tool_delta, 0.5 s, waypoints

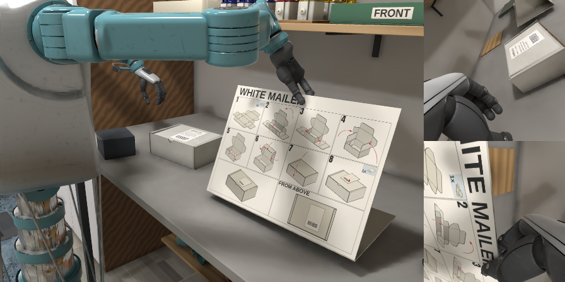R 213 178 793, 24 62 -75, 64 48 60, 0, tips 15 40 124, 21 51 126, 2 50 124. L -232 322 1384, 8 100 -1, -94 8 32, 30, tips 15 -24 124, 22 -69 126, 5 -70 126. Base. Camera 1269, 1 33 94, 100 -2 0

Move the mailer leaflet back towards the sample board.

R556532429491493491500t503539477i496470482m503489493 L500500500500500500501t500500500i500499500m499499500
